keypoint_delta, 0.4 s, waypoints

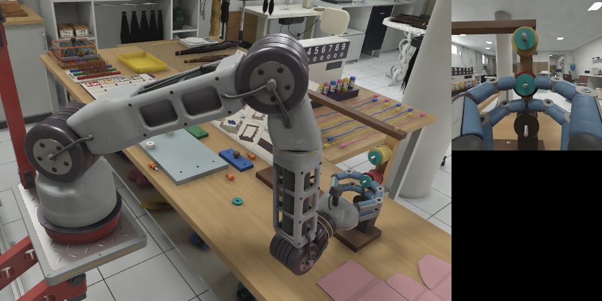R 372 473 694, 75 -30 59, 62 -1 -78, 23, tips 19 -22 131, 18 18 131, -18 9 128, -18 -10 128. Base. Camera 648, 4 51 86, 100 -8 0

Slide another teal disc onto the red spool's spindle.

R501501500496498504501498498t500498499i500502500m500502500r500499500 B500501500
